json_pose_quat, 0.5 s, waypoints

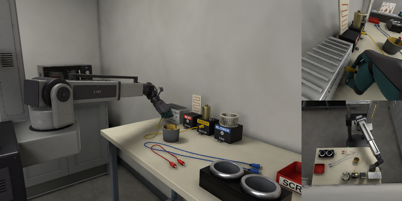R 772 169 885, 45 13 -88, 1 -99 -14, 0, tips 18 36 104, 19 59 105, 7 32 70, -8 29 64, -17 31 56. Base. Camera -99 -909 1297, 55 81 -21, 83 -56 -1
{"arm": {"position": [0.772, 0.169, 0.885], "rotation": [0.069, -0.971, 0.013, -0.231], "gripper": 0.000, "thumb": [0.018, 0.036, 0.104], "index": [0.019, 0.059, 0.105], "middle": [0.007, 0.032, 0.070], "ring": [-0.008, 0.029, 0.064], "little": [-0.017, 0.031, 0.056]}, "base": [0.000, 0.000, 0.000]}

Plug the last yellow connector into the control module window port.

{"arm": {"position": [0.776, 0.169, 0.886], "rotation": [0.069, -0.970, 0.012, -0.231], "thumb": [0.019, 0.049, 0.096], "index": [0.022, 0.045, 0.094], "ring": [-0.008, 0.029, 0.063], "little": [-0.016, 0.032, 0.057]}}
